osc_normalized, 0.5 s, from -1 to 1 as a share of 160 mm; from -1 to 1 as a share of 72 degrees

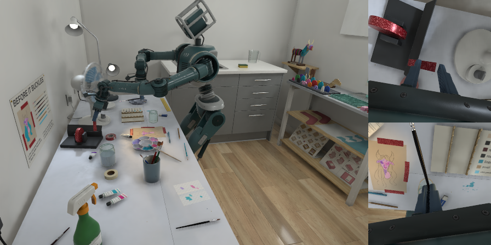R 408 46 178, 0 0 -100, 31 -95 0, 3. L 689 210 123, 36 -13 -92, -12 -99 9, 35. Base. Camera 499 1554 685, -22 -88 -42, -97 23 3

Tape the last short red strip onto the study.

[0.000, 0.000, 0.000, 0.000, 0.000, 0.000, 1.00, -0.003, -0.002, -0.003, 0.000, 0.000, 0.000, 1.00, 0.000, 0.000, 0.000]
